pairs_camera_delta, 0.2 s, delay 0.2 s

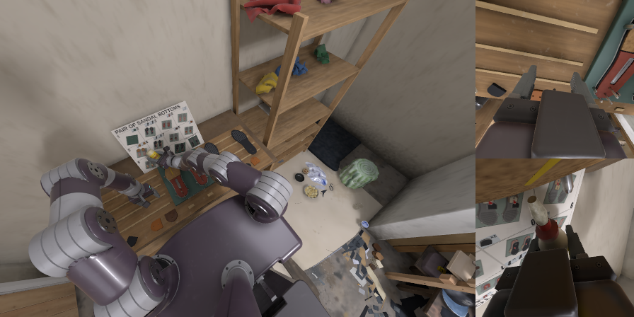R -497 -14 927, -94 -20 26, -32 77 -55, 43. L -462 215 838, -1 51 86, 82 -49 30, 70. Base. Camera 909, 1 -51 -86

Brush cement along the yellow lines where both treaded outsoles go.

R: position x=+2 y=+2 z=+0 grip=-9 | L: position x=+0 y=+0 z=+0 | base forward=+0 left=+0 turn_left=+0.0
